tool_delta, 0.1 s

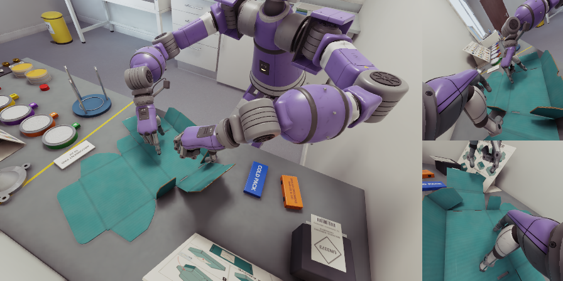R -142 536 471, 24 97 0, 4 -1 -100, 53, tips 15 1 126, 15 94 127, 6 44 74, -10 40 66. L -15 423 325, -15 99 4, 97 15 -21, 42, tips 15 -8 118, 15 -86 119, 6 -43 74, -10 -40 66. Base. Camera 1378, 6 74 67, 100 -8 0

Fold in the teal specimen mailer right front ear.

R511472490495495505508t500493498i500502499m500500500r500500500 L501471515498499490504t500503505i500495506m500500500r500500500 B500500500
